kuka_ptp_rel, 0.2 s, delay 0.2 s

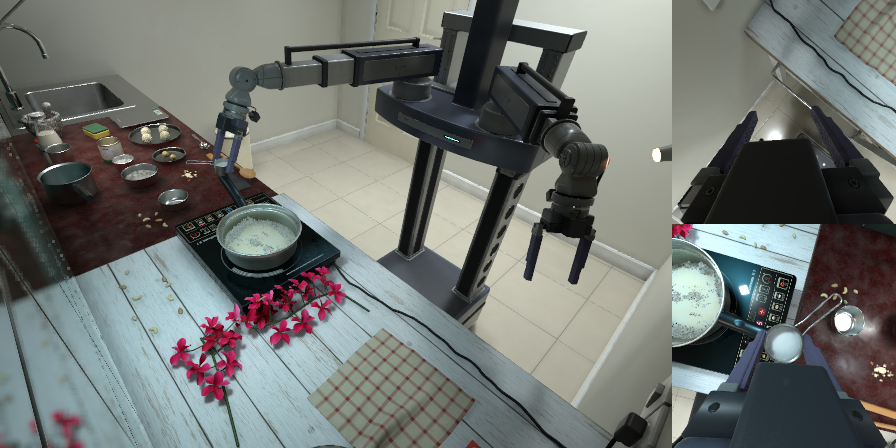R joints 13 81 100 11 -66 -26, 718 -284 1011, 43 7 -90, 18 -98 0, 52. L joints 44 4 13 0 -71 0, 406 515 1000, 24 23 -94, 69 -72 0, 80. Torso joints 735. Camera 1112 606 1527, -55 -57 -61, -75 66 4

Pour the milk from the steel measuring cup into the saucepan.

R: PTP_REL {A1 -3.29, A2 5.7, A3 5.4, A4 3.21, A5 -2.26, A6 -8.41}
R: GRIP(42.7)
